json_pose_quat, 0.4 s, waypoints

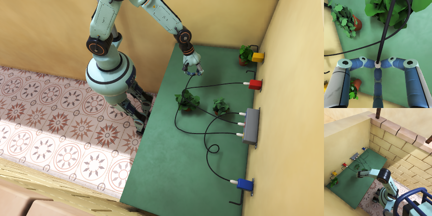R 528 10 157, 33 -15 -93, -73 58 -36, 12, tips 0 -15 133, 13 7 133, -11 7 132. Base. Camera 655 -669 1043, -26 42 -87, 95 28 -15
{"arm": {"position": [0.528, 0.010, 0.157], "rotation": [0.119, -0.435, 0.881, -0.144], "gripper": 0.012, "thumb": [0.000, -0.015, 0.133], "index": [0.013, 0.007, 0.133], "middle": [-0.011, 0.007, 0.132]}, "base": [0.000, 0.000, 0.000]}

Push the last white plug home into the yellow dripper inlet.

{"arm": {"position": [0.532, 0.021, 0.249], "rotation": [0.180, -0.232, 0.955, -0.050], "gripper": 0.000, "thumb": [0.000, -0.012, 0.131], "index": [0.008, 0.002, 0.129], "middle": [-0.006, 0.004, 0.128]}}
